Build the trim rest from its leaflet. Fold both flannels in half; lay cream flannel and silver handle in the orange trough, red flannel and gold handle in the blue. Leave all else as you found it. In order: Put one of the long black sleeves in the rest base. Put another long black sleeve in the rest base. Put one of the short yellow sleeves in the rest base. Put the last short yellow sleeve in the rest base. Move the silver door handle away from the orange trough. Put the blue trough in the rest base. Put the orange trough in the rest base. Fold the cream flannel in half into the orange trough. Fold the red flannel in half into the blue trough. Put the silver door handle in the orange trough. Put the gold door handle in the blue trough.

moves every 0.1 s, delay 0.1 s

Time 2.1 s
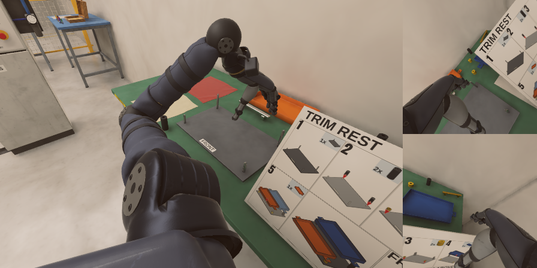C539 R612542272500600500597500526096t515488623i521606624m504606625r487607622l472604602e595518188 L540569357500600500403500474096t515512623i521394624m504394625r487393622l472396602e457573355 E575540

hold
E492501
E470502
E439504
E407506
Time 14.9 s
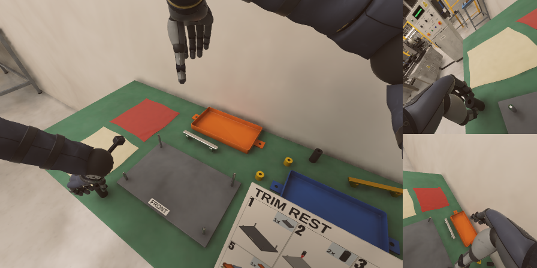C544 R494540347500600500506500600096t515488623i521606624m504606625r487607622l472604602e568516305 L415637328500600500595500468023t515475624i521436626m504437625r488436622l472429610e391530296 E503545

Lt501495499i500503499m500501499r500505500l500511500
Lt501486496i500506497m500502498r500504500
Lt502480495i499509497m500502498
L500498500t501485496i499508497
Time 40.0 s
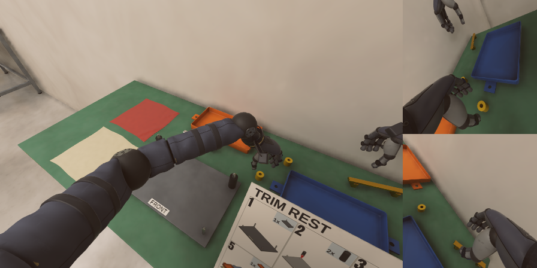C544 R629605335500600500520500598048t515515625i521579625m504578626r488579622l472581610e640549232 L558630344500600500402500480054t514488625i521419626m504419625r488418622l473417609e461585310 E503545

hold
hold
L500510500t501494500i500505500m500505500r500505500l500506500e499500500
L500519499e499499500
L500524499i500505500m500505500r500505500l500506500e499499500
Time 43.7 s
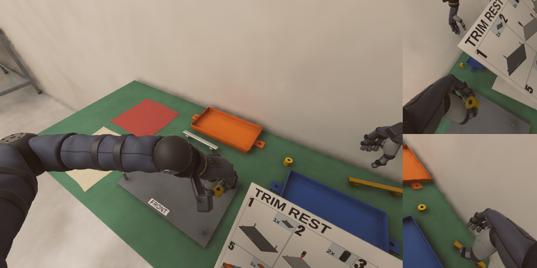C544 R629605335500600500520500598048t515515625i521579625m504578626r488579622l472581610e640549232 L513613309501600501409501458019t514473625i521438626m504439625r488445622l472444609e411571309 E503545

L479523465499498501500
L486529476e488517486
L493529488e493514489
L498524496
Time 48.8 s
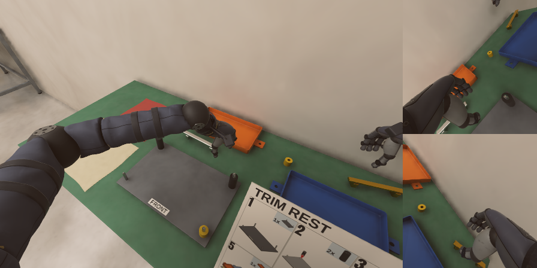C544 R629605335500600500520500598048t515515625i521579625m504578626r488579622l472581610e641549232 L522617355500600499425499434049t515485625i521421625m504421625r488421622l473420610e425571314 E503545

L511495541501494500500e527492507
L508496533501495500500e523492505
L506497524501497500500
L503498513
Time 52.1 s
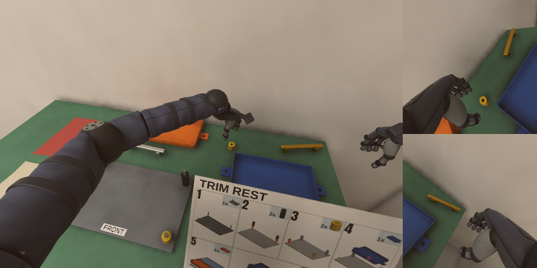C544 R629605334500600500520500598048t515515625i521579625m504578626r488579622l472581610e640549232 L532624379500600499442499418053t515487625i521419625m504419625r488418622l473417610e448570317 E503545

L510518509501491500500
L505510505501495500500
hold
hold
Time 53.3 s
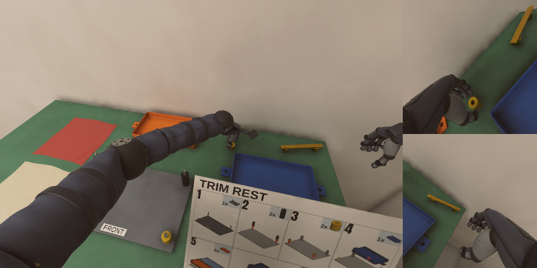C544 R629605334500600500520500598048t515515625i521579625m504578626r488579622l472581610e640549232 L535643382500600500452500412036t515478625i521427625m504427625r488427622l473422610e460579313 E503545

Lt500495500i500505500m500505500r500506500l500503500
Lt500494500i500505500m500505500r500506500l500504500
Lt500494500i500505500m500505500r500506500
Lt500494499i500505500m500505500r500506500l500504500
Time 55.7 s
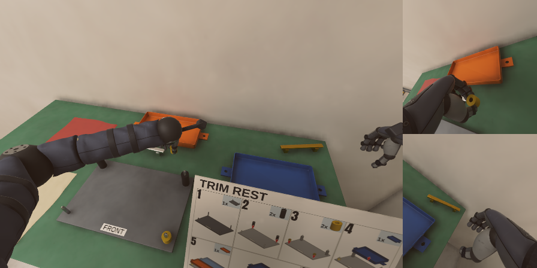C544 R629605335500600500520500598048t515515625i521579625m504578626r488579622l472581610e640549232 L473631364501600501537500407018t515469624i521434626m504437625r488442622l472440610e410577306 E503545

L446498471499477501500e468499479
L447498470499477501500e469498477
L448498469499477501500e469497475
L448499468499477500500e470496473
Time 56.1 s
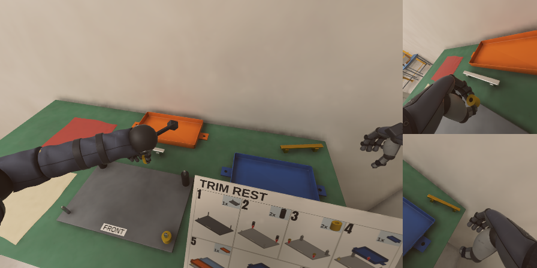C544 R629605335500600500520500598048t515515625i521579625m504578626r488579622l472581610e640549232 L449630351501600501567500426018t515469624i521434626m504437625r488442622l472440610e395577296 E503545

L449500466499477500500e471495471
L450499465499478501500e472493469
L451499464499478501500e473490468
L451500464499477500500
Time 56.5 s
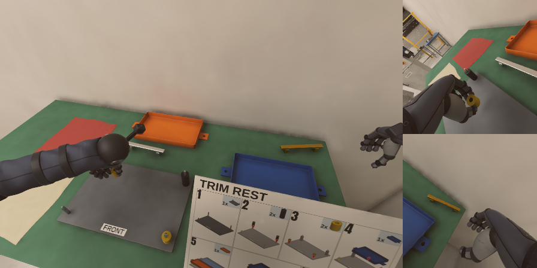C544 R629605335500600500520500598048t515515625i521579625m504578626r488579622l472581610e641549232 L427629336500600501588500453018t515469624i521434626m504437625r488442622l472440610e382574284 E503545

L452500464499478500500
L454500464499479500500
L459500467499481500500
L465500473499484500500
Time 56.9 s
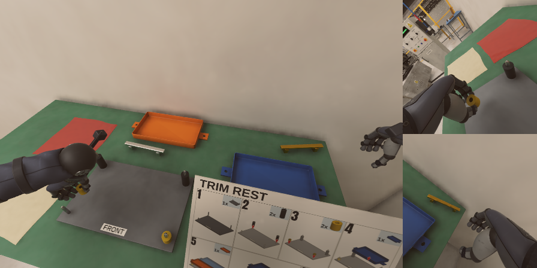C544 R629605335500600500520500598048t515515625i521579625m504578626r488579622l472581610e641549232 L406629321500600500599500485018t515469624i521434626m504437625r488442622l472440610e371567268 E503545

L473500479499487500500
L480500484500490501500
L489500491
L497500497499499500500
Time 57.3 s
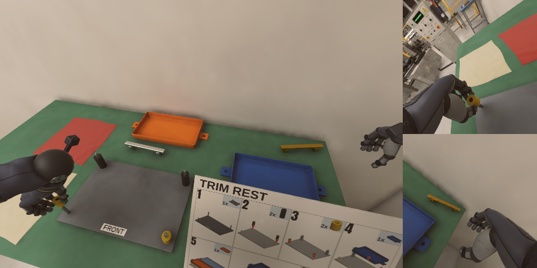C544 R629605335500600500520500598048t515515625i521579625m504578626r488579622l472581610e641549232 L395629312500600501600500502018t515469624i521434626m504437625r488442622l472440610e366561257 E503545

hold
hold
L501503500t502482494i499515495
L501507499
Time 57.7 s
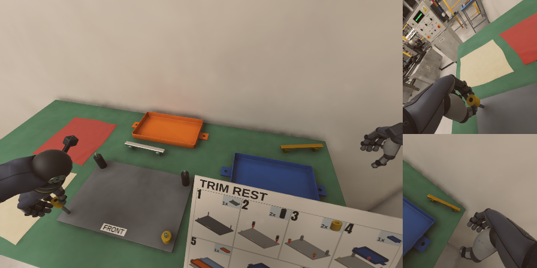C544 R629605334500600500520500598048t515515625i521579625m504578626r488579622l472581610e640549232 L394629312500600500600500503018t515469624i521434626m504437625r488442622l472440610e366560257 E503545

L501509499
L500509500
L500510500
L501512500
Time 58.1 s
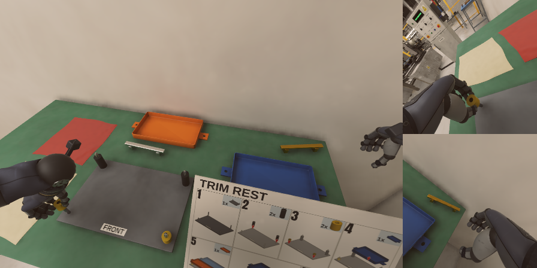C544 R629605335500600500520500598048t515515625i521579625m504578626r488579622l472581610e640549232 L395633312500600500600500503018t515469624i521434626m504438625r488442622l472440610e366562258 E503545

L500517501
L500520501
L500516502
L500510502
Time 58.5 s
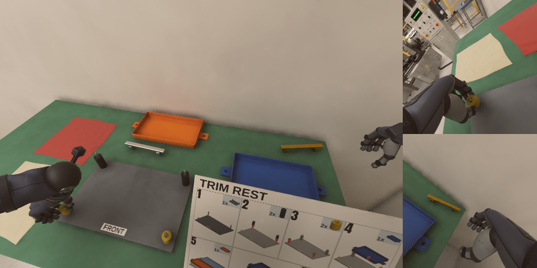C544 R629605335500600500520500598048t515515625i521579625m504578626r488579622l472581610e640549232 L395640311500600499600500503018t514469624i521435626m504437625r488442622l472440610e367564259 E503545

L500504501
hold
Lt505482494
R500500501
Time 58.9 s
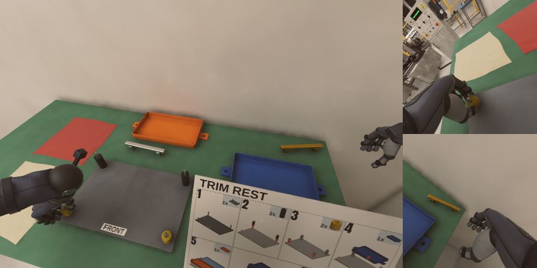C544 R629605335500600500520500598048t515515625i521579625m504578626r488579622l472581610e641549232 L395642311500600500600500503018t513469624i521435625m504437625r488442622l472440610e368566259 E503545

L500500501
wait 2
L500500501
Lt504484495i499512496m500504498
Lt502493499i500505499m500502500
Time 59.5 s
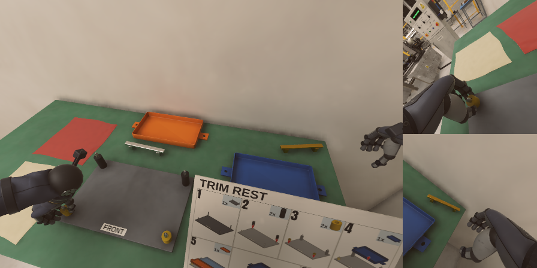C544 R629605335500600500520500598048t515515625i521579625m504578626r488579622l472581610e640549232 L395642311500600500600500503018t514469624i521435625m504437625r488442622l472440610e368565259 E503545

L500500502t500501500i500499500m500499500
Lt500502500i500498500m500498500r500498500l500498500
Lt500503500i500497500m500497500r500496500l500496500
Lt501503500i500496500m500496500r500495500l500495500
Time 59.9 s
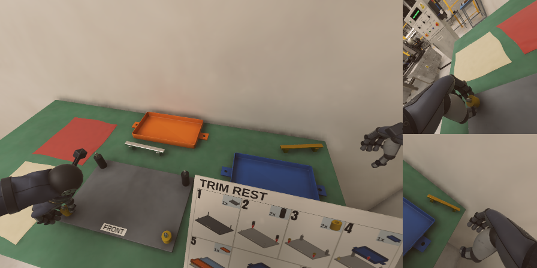C544 R629605335500600500520500598048t515515625i521579625m504578626r488579622l472581610e640549232 L395642311500600500600500503022t513471624i521433626m504436625r488442622l472440610e368566259 E503545

Lt501510500i500492500m500490500r500485500l500488500
Lt501508500i500495500
Lt501506500m500494500l500490500
Ll500494500
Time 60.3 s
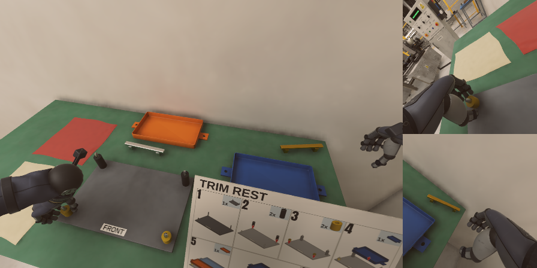C544 R629605335500600500520500598048t515515625i521579625m504578626r488579622l472581610e640549232 L395642312500600500600500503037t514479624i521426626m504427625r487429622l472429610e368566259 E503545

hold
hold
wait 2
L500499500
L500491500
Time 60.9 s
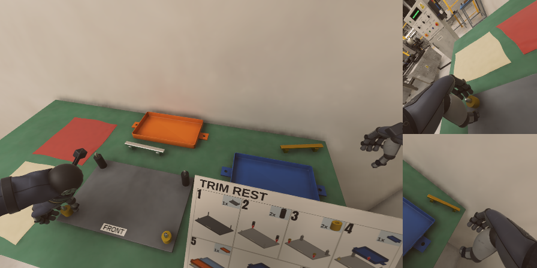C544 R629605335500600500520500598048t515515625i521579625m504578626r488579622l472581610e640549232 L395642311500600500600500503040t515481624i521426626m504425625r487426622l472423610e368566259 E503545

L501480501500501500500
L504470505500504500500
L508464511500509500500
L514471520500516500500
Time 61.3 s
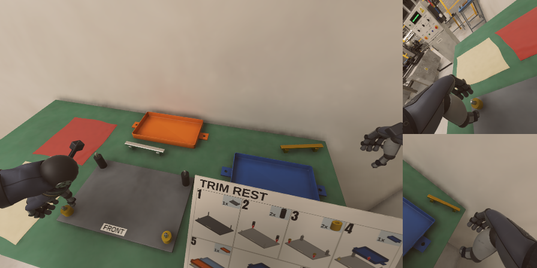C544 R629605335500600500520500598048t515515625i521579625m504578626r488579622l472581610e641549232 L396632313500600500600500498040t515481624i521426626m504425625r487426622l472423610e367563258 E503545

L521484530500524500500
L525494535500528500500
L525498536501529500500
L525500536501529500500
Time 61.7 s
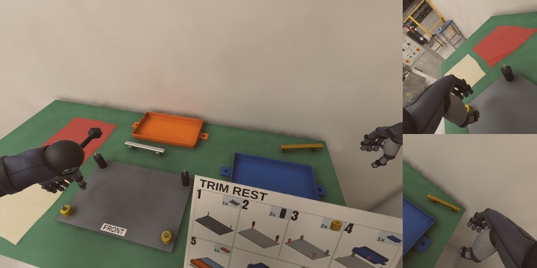C544 R629605335500600500520500598048t515515625i521579625m504578626r488579622l472581610e640549232 L406625326500600500592500462040t515481624i521426626m504425625r488426622l472423610e369564263 E503545

L526500536501529500500
L526500536500529500500e507503516
L525501536500529499500
L525501536501529499500
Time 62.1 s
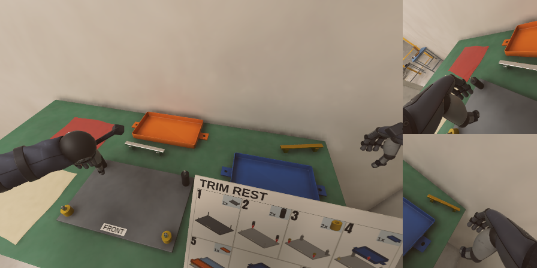C544 R629605335500600500520500598048t515515625i521579625m504578626r488579622l472581610e640549232 L417625342500600499567500426040t515481624i521426626m504425625r488426622l472423610e372567270 E503545

L526500536501529499500
L526500536501529499500
L525500536501529499500
L525500536501528500500
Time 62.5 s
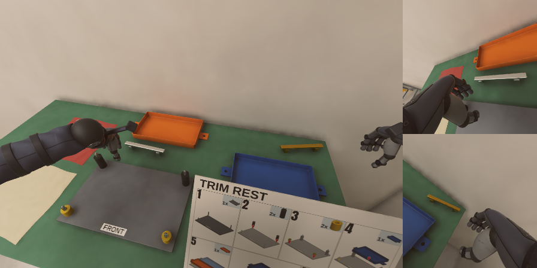C544 R629605335500600500520500598048t515515625i521579625m504578626r488579622l472581610e641549232 L429625358500600499528499404040t515481624i521426626m504425625r488426622l472423610e376569277 E503545

L525501536501528500500
L523501532501526499500e514499520
L519502528501522499500
L515504522501517499500
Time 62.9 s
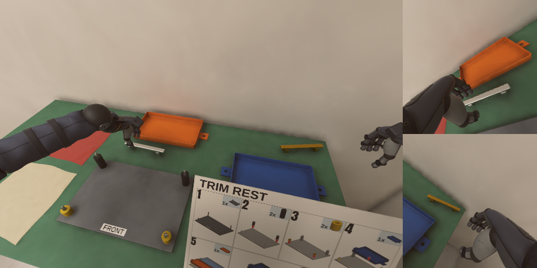C544 R629605335500600500520500598048t515515625i521579625m504578626r488579622l472581610e640549232 L439625373500600500488500401040t515481624i521426626m504425625r488426622l472423610e383570286 E503545

L511507515500513499500
L506505508500507500500
L502502503
hold
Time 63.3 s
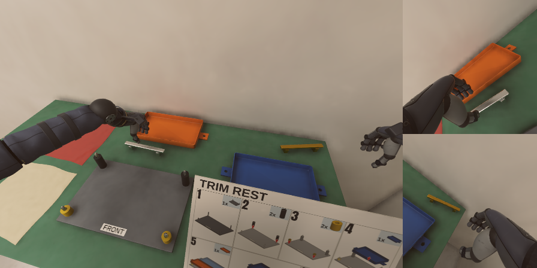C544 R629605334500600500520500598048t515515625i521579625m504578626r488579622l472581610e640549232 L443627379500600500472500404040t515481624i521426626m504425625r488426622l472423610e387571291 E503545

hold
L499509497t500497500i500503500m500503500r500503500
L499519496t500494500i500506500m500505500r500506500l500503500
L499524496500499500500i500506500m500505500
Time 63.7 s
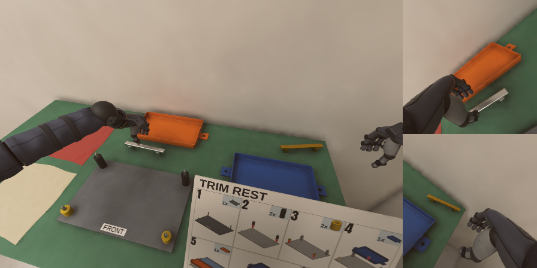C544 R629605335500600500520500598048t515515625i521579625m504578626r488579622l472581610e640549232 L443630378500600500472500404038t515480624i521427626m504427625r488427622l472423610e387572291 E503545

L499524499t500495500i500506500m500505500r500506500l500503500
L500521499t500496500i500506500m500505500r500506500l500504500
L501515500t500496500i500506500m500505500r500506500
L500508500t500496500i500506500m500505500r500506499l500504499
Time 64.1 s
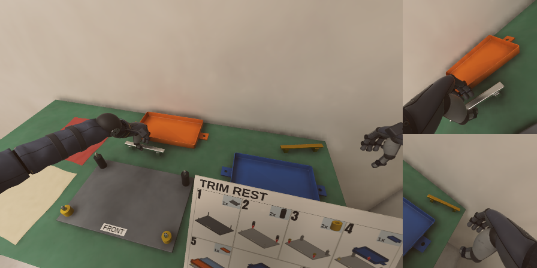C544 R629605335500600500520500598048t515515625i521579625m504578626r488579622l472581610e641549232 L443640377500600500473500404024t515473624i521435626m504433625r488435622l472428610e389576290 E503545

Lt500496500i500506500m500505500r500506499l500505499
Lt500496500i500506500m500505500r500506500l500505500
Lt500496500i500501500m500505500l500505500
Lt500500499i500500499m500505500r500499500l500505500
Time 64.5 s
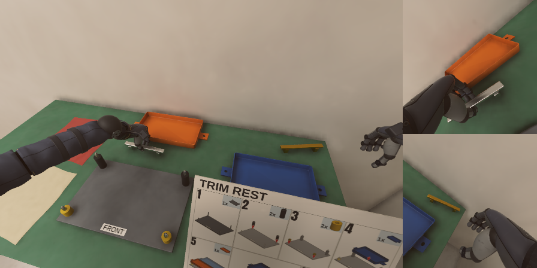C544 R629605335500600500520500598048t515515625i521579625m504578626r488579622l472581610e640549232 L443641378500600500473500404016t515471625i521440626m504439626r487441622l472433609e389577290 E503545

Lm500506500l500505500
Lt500493498i499506498m500501499r500502499l500510500
Lt501485497i499509498m500502498r500502499
Lt502479494i499511497m500503497l501506500
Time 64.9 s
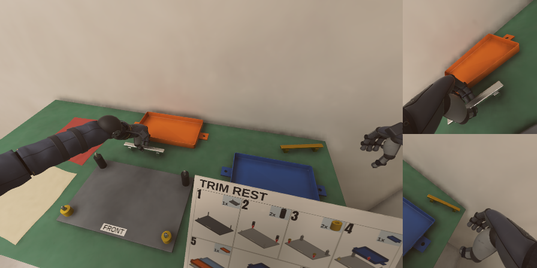C544 R629605335500600500520500598048t515515625i521579625m504578626r488579622l472581610e640549232 L443641377500600500473500404015t515471624i521441625m504441626r487441622l472442609e389577290 E503545

Li500511497r500502499
Li500512496m501505498
hold
L500499500
L500490500
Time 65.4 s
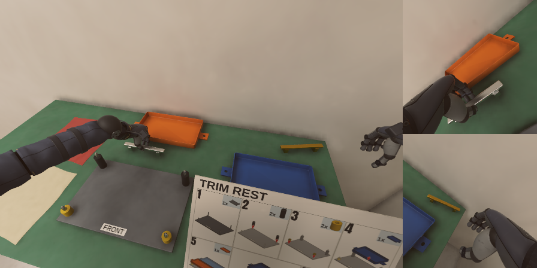C544 R629605335500600500520500598048t515515625i521579625m504578626r488579622l472581610e640549232 L443641377500600500473500404013t515469624i522441626m504441625r487442621l473445609e389577290 E503545

L499479501500498500500
L493472502500492500500
L486472503500486500500e494487499
L479481504500479500500
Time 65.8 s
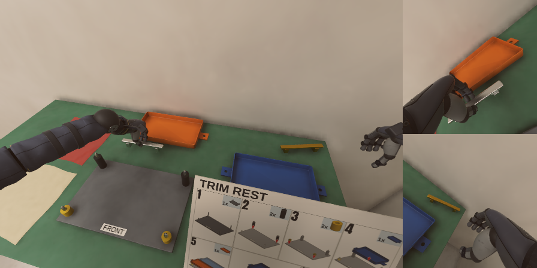C544 R629605335500600500520500598048t515515625i521579625m504578626r488579622l472581610e640549232 L442633378500600500478500402013t516469624i522441626m505441626r487442621l473445609e387574290 E503545

L475492506500474500500
L473498506500473500500
L472499507500472500500
L473500506500472500500
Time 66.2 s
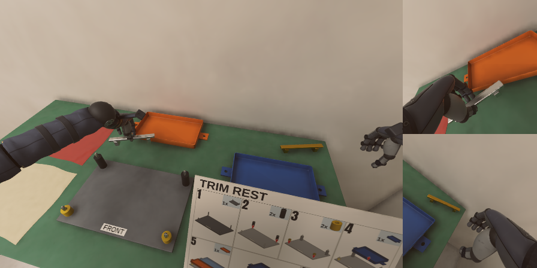C544 R629605335500600500520500598048t515515625i521579625m504578626r488579622l472581610e641549232 L431628380500600500514500401013t516469624i522441626m505441626r487442621l473445609e387572290 E503545

L473500506500472500500i498513495r501501500
L473499506500472500500
L473500506500472501500t501483494e510499511
L473500506499472501500e512498512
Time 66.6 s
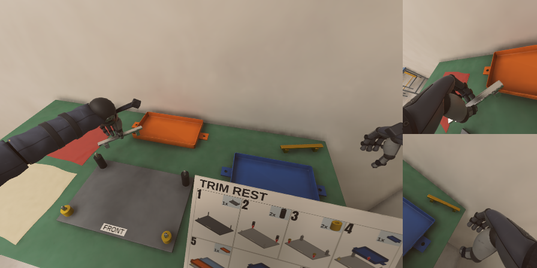C544 R629605335500600500520500598048t515515625i521579625m504578626r488579622l472581610e640549232 L419628383501600501555500416013t515469624i521441626m505441626r488442621l473445609e390574292 E503545

L473499506499472500500e514500513
L473500506500472500500e515500513
L474504506500473501500
L478514505500477501500
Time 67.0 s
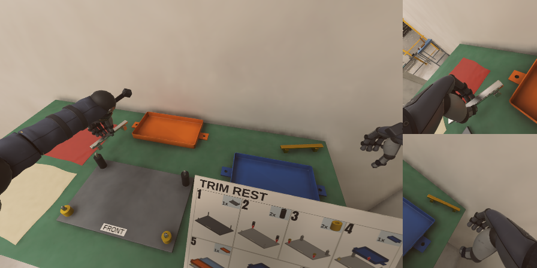C544 R629605335500600500520500598048t515515625i521579625m504578626r488579622l472581610e640549232 L406629386501600500585499448013t515469624i521441626m505441626r488442621l473445609e395574298 E503545

L483523504500483501500
L490526502500490501500
L497523501
L500514499
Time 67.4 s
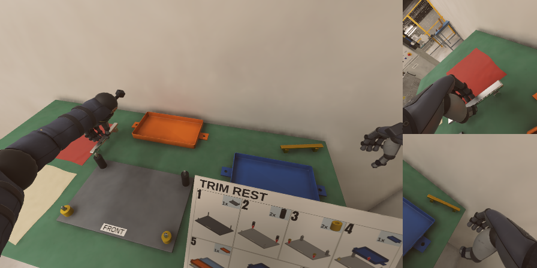C544 R629605334500600500520500598048t515515625i521579625m504578626r488579622l472581610e640549232 L399637388500600500596500472013t515469624i521441626m505441626r488442621l473445609e404577302 E503545

hold
hold
hold
R489509507t500505500i500496500m500495500r500496500l500497500 Lt501487497i500510497m500504498
